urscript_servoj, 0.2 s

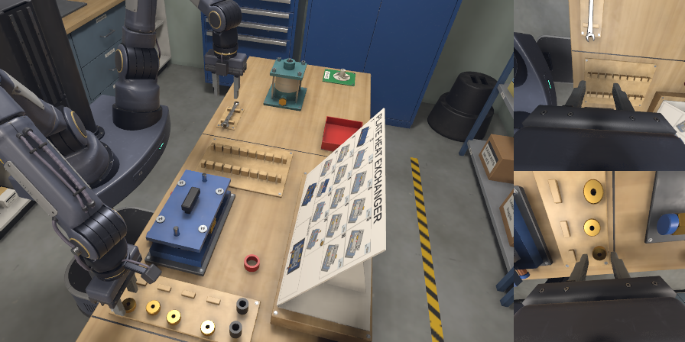R joints 50 20 14 108 -31 44 -16, 342 -454 49, -1 0 -100, 0 -100 0, 42. L joints -41 12 -24 111 -16 65 115, 371 155 202, 0 0 -100, 100 0 0, 50. Torso joints 482. Base. Camera 668 -753 756, -15 72 -67, 97 24 4
servoj([0.8655, 0.3562, 0.2386, 1.8915, -0.5368, 0.7616, -0.2846]) # right
rq_move(158) # right
servoj([-0.7069, 0.2045, -0.4161, 1.9434, -0.2814, 1.1277, 2.0036]) # left
rq_move(139) # left
set_torso([0.482])
set_base([0.000, 0.000, 0.0000])

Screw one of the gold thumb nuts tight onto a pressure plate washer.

servoj([0.8651, 0.3969, 0.2203, 1.8981, -0.5611, 0.7070, -0.2693]) # right
set_base([0.000, 0.000, -0.0002])
